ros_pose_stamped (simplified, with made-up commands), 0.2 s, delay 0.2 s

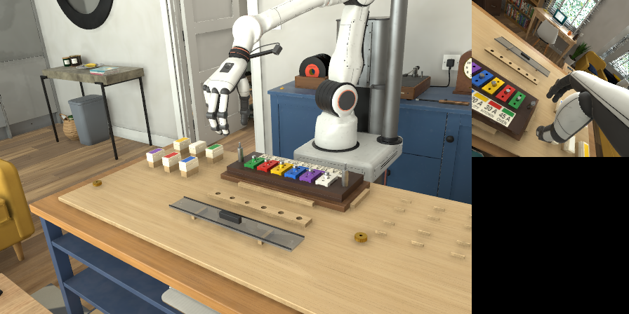R 477 -134 995, 0 1 -100, 100 0 0, 79, tips 21 14 177, 33 115 178, 9 114 178, -14 57 94, -31 55 85. Base. Camera 1372 618 1358, -71 -60 -37, -62 78 -7
pose: {position: {x: 0.4766, y: -0.1338, z: 0.9952}, orientation: {x: -0.706, y: -0.708, z: -0.005, w: 0.003}}
gripper: {position: 0.0793}
thumb: {thumb_x: 0.0213, thumb_y: 0.0137, thumb_z: 0.1768}
index: {index_x: 0.0333, index_y: 0.1148, index_z: 0.1784}
middle: {middle_x: 0.0090, middle_y: 0.1139, middle_z: 0.1780}
ring: {ring_x: -0.0144, ring_y: 0.0574, ring_z: 0.0941}
little: {little_x: -0.0307, little_y: 0.0554, little_z: 0.0847}
base: {forward: 0.0000, left: 0.0000, turn_left: 0.000}

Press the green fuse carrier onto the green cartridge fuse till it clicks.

pose: {position: {x: 0.4681, y: -0.2179, z: 0.9522}, orientation: {x: -0.707, y: -0.707, z: 0.001, w: 0.001}}
gripper: {position: 0.0703}
thumb: {thumb_x: 0.0214, thumb_y: 0.0203, thumb_z: 0.1765}
index: {index_x: 0.0333, index_y: 0.1122, index_z: 0.1782}
middle: {middle_x: 0.0090, middle_y: 0.1118, middle_z: 0.1779}
ring: {ring_x: -0.0144, ring_y: 0.0564, ring_z: 0.0940}
little: {little_x: -0.0298, little_y: 0.0556, little_z: 0.0839}
